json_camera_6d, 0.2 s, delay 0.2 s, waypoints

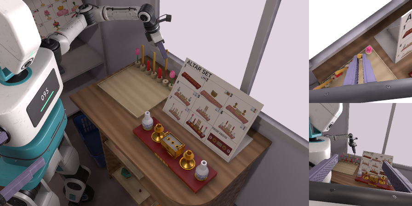R -341 119 730, 53 -56 64, 84 42 -34, 128. L 52 -241 1447, 34 59 73, 24 70 -67, 11. Camera 1089, 0 -70 -72
{"right": {"position": [-0.341, 0.119, 0.730], "rotation": [0.078, -0.719, -0.691, 0.844, 0.416, -0.338], "gripper": 0.128}, "left": {"position": [0.052, -0.241, 1.447], "rotation": [0.910, -0.405, -0.095, 0.240, 0.698, -0.675], "gripper": 0.011}}

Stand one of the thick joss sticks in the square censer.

{"right": {"position": [-0.341, 0.119, 0.730], "rotation": [0.078, -0.719, -0.691, 0.844, 0.416, -0.338], "gripper": 0.128}, "left": {"position": [0.039, -0.174, 1.324], "rotation": [0.938, -0.267, -0.220, 0.044, 0.722, -0.691], "gripper": 0.010}}
